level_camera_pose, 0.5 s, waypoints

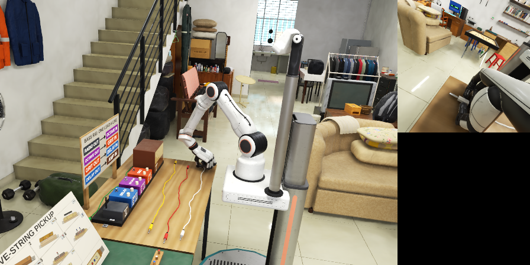R 101 916 1913, 3 98 21, 99 0 -16, 4, tips 24 48 152, 26 86 154, 9 61 101, -14 57 90, -30 56 81. Base. Camera 910, 2 33 95, 100 -6 0
R525729728503598521599500484004t500500500i500500500m500500500r500500500l500500500 B500500500

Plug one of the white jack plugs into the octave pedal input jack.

R526730728503598521599500484009t500498504i499502503m500500505r500500503l500500503
